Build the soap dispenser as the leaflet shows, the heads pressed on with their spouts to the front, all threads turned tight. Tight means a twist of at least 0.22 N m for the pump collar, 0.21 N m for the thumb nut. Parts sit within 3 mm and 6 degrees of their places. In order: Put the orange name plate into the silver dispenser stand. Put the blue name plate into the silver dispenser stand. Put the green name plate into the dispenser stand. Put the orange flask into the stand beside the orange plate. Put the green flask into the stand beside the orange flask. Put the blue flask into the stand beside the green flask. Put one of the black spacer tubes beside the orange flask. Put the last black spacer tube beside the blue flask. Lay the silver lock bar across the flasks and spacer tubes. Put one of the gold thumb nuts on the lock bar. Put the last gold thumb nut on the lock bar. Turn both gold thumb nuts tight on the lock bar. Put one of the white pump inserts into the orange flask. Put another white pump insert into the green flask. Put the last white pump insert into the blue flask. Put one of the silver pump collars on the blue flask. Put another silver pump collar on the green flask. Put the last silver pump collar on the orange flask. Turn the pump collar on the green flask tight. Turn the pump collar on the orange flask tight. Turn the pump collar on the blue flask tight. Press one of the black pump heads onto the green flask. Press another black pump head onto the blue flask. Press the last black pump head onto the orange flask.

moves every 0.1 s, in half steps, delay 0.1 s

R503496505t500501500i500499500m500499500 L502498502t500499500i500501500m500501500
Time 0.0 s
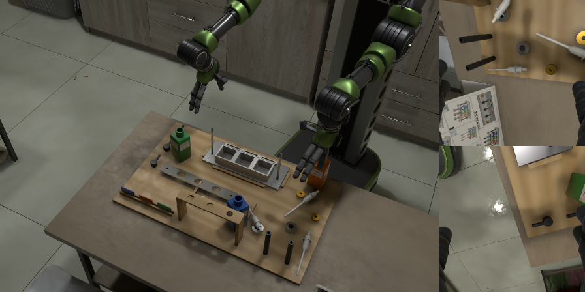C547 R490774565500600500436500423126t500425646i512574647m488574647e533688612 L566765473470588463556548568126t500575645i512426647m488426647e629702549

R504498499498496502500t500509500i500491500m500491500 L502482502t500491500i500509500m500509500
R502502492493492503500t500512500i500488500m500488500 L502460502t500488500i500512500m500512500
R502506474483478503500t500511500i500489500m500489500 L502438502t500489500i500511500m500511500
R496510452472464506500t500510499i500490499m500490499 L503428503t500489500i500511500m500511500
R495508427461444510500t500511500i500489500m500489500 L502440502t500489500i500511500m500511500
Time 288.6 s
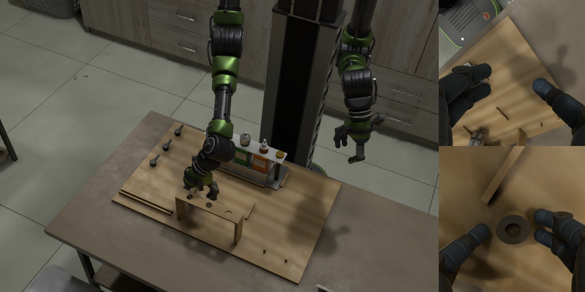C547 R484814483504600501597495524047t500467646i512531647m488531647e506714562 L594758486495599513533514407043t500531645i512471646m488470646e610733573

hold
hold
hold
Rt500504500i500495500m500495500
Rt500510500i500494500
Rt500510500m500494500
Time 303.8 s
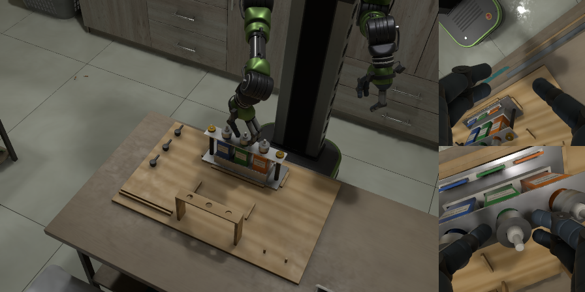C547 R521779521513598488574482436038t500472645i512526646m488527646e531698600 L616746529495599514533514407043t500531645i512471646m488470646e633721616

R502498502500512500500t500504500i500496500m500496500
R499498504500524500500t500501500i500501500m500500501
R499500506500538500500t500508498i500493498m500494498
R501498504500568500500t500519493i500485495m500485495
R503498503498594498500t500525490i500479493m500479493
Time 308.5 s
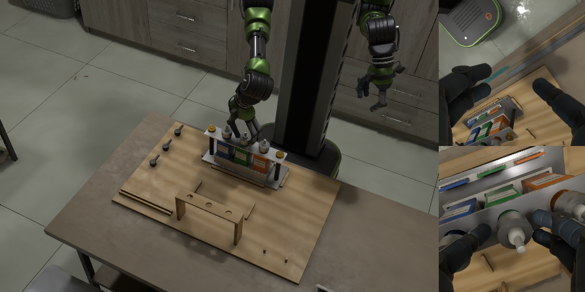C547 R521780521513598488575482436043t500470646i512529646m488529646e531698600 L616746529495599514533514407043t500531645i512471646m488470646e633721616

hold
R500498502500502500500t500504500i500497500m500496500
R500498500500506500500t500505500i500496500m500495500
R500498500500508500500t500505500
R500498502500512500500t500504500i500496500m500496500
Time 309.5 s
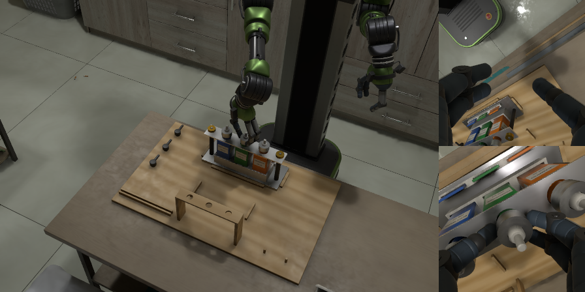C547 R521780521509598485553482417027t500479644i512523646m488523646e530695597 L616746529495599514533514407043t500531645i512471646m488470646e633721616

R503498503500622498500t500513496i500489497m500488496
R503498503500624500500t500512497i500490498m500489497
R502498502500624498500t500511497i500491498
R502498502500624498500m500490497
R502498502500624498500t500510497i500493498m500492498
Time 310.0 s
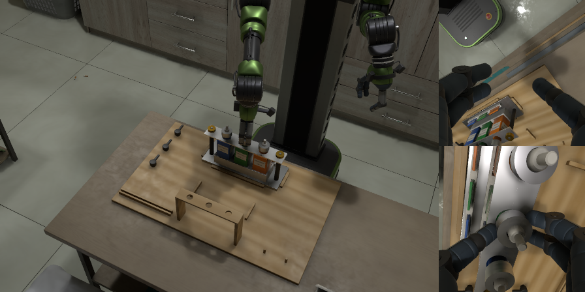C547 R522780521493598484460482410028t500478645i512522646m488522646e527693596 L616746529495599514533514407043t500531645i512471646m488470646e633721616

R502498502500624500500t500509498i500494498m500493498
R502498500498624500500t500508498
R502498500498624500500t500507498i500495498m500494498
R500498500498624498500i500495499
R500498502498624498500i500496499
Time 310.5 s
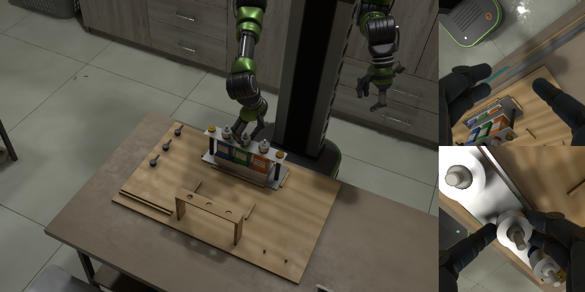C547 R522780521483598494407482468028t500477645i512523646m488522646e526699602 L616746529495599514533514407043t500531645i512471646m488470646e633721616

R500498500498616498500t500507498
R500498502500582500500
R500498502500544500500
hold
hold
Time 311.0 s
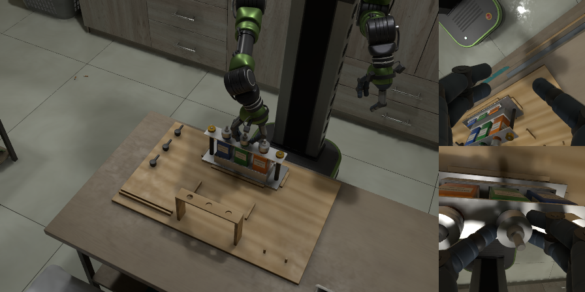C547 R522780520484599505406483529028t500477645i512523646m488522646e526703607 L616746529495599513533514407043t500531645i512471646m488470646e633721616

hold
R500498502500498500500t500505499i500496499m500495499
R500498502500494500500t500502500i500499500m500498500
R500498502500488500500t500499500i500501500m500501500
R499496504500478500500t500498500i500502500m500502500
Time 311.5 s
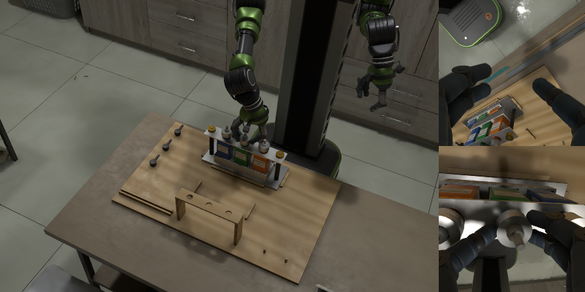C547 R522780520484599505405483527030t500477645i512524646m488523647e526702606 L616746529495599513533514407043t500531645i512471646m488470646e633721616

R501494504500444500500t500497500i500503500m500504500
R501494506500410502500t500496500i500505500m500504500
R501496506500384502500t500495500i500504500m500504500
R498498508500374500500m500503500
R499498506500372500500
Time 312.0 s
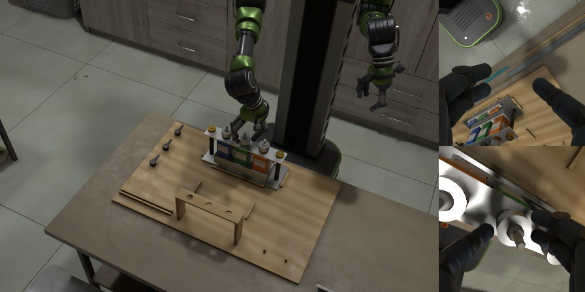C547 R521779521484598492411482459041t500471645i512529646m488528647e526699602 L616746529495599513533514407043t500531645i512471646m488470646e633721616

R499498506502370500500
R499498506502372500500t500499500m500501500
R499498506502372500500
R497496505502372500500
R497496503500370500500
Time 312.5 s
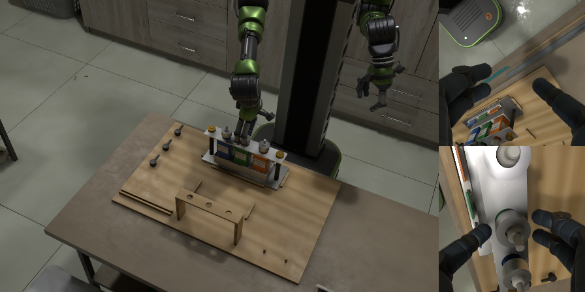C547 R521779521497598482482482403043t500470645i512529646m488529647e527694596 L616746529495599514533514407043t500531645i512471646m488470646e633721616

R497498503500370500500
R497500503502372500500
R497502503502372502500
R498500502502378502500
R497500503500412502500
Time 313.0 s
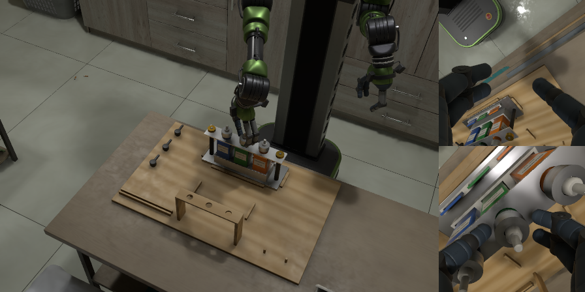C547 R521780521511598486560482422043t500469645i512529646m488529647e530695598 L616746529495599514533514407043t500531645i512471646m488470646e633721616

R499500504
hold
R502498502500498500500
hold
hold
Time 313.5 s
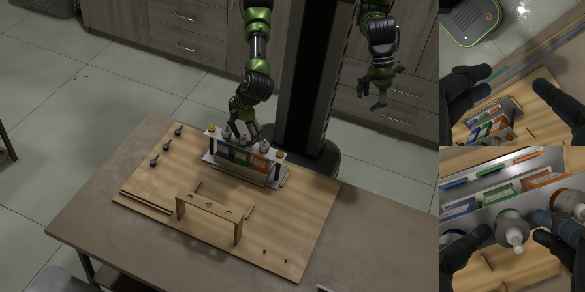C547 R521780521513598489575483436043t500469645i512529646m488529647e531697599 L616746529495599513533514407043t500531645i512471646m488470646e633721616

R499498504500502500500t500504500i500496500m500496500
R497498503500504500500i500495500m500495500
R497500503500508500500t500504500m500495500
R499500504500512500500t500504500i500496500m500496500
R501498504498524500500t500509498i500494499m500493499
R501498504498540500500t500502500i500498500m500498500
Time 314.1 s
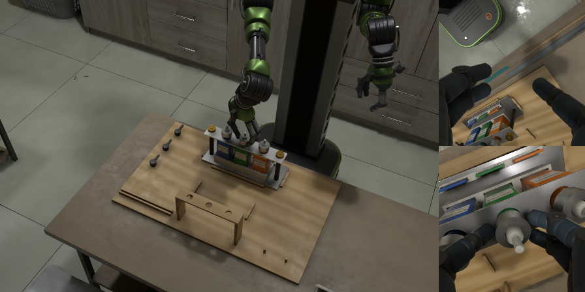C547 R521780521512598488570483431031t500476645i512523646m488523647e531696599 L616746529495599513533514407043t500531645i512471646m488470646e633721616

R501498504498568500500t500506499i500495499m500494499
R501498504500596498500t500511496i500491497m500490497
R503498503500614498500t500512496i500490497
R503498503500622498500i500491498
R502498502500624498500t500509498i500492498m500492498
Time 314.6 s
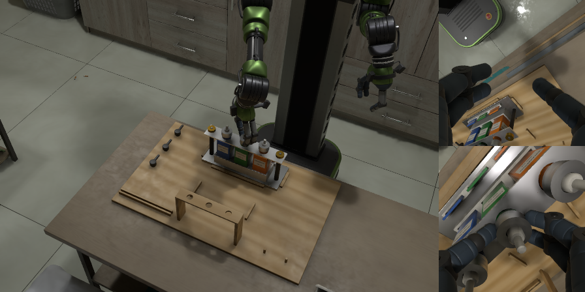C547 R521780521502598482513482402028t500477644i512522646m488522646e529693595 L616746529495599513533514407043t500531645i512471646m488470646e633721616

R501498504500624498500t500508498i500493498
R502498502500624498500t500507498m500493498
R502498502500624500500i500494498m500494498
R502498502500624500500t500506499i500495499
R502498502500624500500m500495499
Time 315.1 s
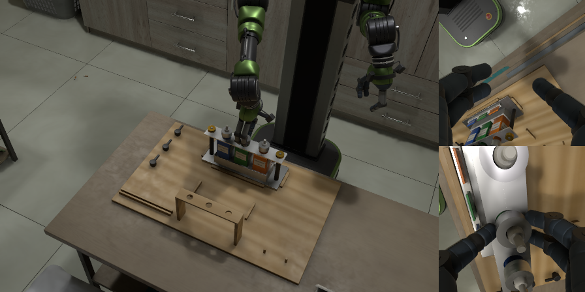C547 R521780521489598487437482424028t500477645i512522646m488522646e526695597 L616746529495599513533514407043t500531645i512471646m488470646e633721616

R502498500498624498500
R500498500498624500500i500496499
R500498500498624500500t500505499m500496499
R500498500500616500500t500504499i500497499m500497499
R500498502498582498500t500503499i500498499
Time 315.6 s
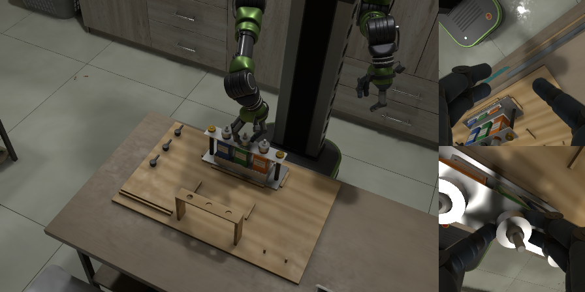C547 R522780520483598502402482511029t500476645i512522647m488522647e526701605 L616746529495599514533514407043t500531645i512471646m488470646e633721616

R500498502498544498500t500502499m500498499
R499498504498514500500
Rt500504499i500497499m500497499
Rt500507498i500495499m500494499
Rm500495499
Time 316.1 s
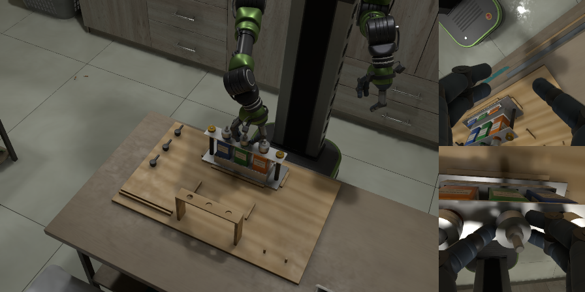C547 R521780520484599505406483530029t500476645i512522646m488522647e526703607 L616746529495599514533514407043t500531645i512471646m488470646e633721616

R500500502500498500500t500502500i500499500m500499500
R500498502500496500500t500499500i500501500m500501500
R500498502500488500500t500497500i500503500m500503500
R500496502500476500500t500496500i500504500m500504500
R499496504500444500500t500495500i500505500m500505500
R499494504500410502500t500497500m500505500
